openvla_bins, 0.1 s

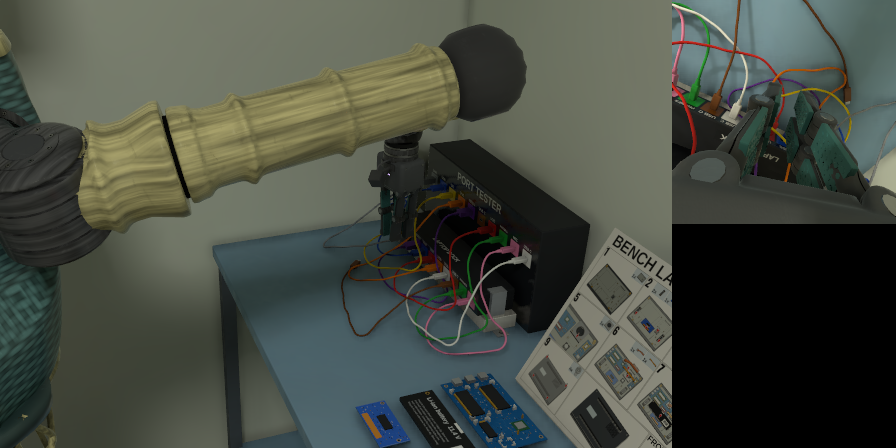R 117 6 1594, -1 89 45, -55 -38 74, 17. Base. Camera 862, 2 -89 -45

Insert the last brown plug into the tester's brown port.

118 119 140 128 117 123 39 128 128 128
